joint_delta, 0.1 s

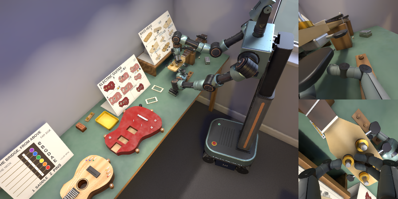R joints 43 -14 66 -11 -110 -122, 614 -122 143, 0 -1 -100, -62 78 -1, 26, tips 0 -22 129, 12 21 131, -12 21 131. L joints 33 -12 33 71 -78 -44, 527 -116 53, -5 -98 -21, -92 13 -37, 55, tips 0 -28 107, 12 -99 132, -12 -100 131. Torso joints 755. Base. Camera 140 1462 1497, 29 -60 -74, -93 -37 -6

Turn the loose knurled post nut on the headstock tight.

R501500500500499490493t500505500i500495500m500495500 L496500510499500494502t500500500i500494494m500500500 B500500500
